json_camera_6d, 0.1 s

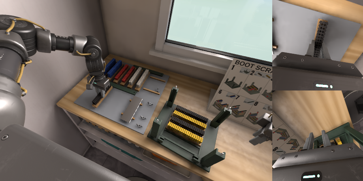R 450 180 485, 0 66 75, -75 50 -44, 28. L -202 24 743, -5 72 69, -90 -33 28, 20. Base. Camera 630, 0 -65 -76
{"right": {"position": [0.450, 0.180, 0.485], "rotation": [0.665, 0.561, -0.493, -0.747, 0.502, -0.436], "gripper": 0.028}, "left": {"position": [-0.202, 0.024, 0.743], "rotation": [-0.429, 0.609, -0.667, -0.902, -0.327, 0.282], "gripper": 0.020}, "base": [0.000, 0.000, 0.000]}

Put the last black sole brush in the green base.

{"right": {"position": [0.450, 0.180, 0.485], "rotation": [0.665, 0.561, -0.492, -0.746, 0.503, -0.436], "gripper": 0.028}, "left": {"position": [-0.197, 0.000, 0.712], "rotation": [-0.445, 0.603, -0.662, -0.894, -0.339, 0.292], "gripper": 0.000}, "base": [0.000, 0.000, 0.000]}
